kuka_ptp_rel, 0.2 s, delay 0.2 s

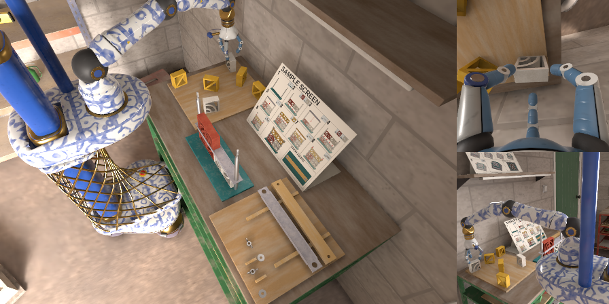R joints -15 69 0 45 -2 64 -31, 688 163 107, 5 -2 -100, 67 74 2, 66, tips 0 -41 147, 35 21 147, -36 21 147. Torso joints 584. Base. Camera 82 -930 992, 28 51 -81, 88 -48 0

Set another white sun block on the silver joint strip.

PTP_REL {A1 0.14, A2 0.81, A3 0.12, A4 -0.09, A5 -0.10, A6 -0.70, A7 -0.51}
GRIP(66.4)
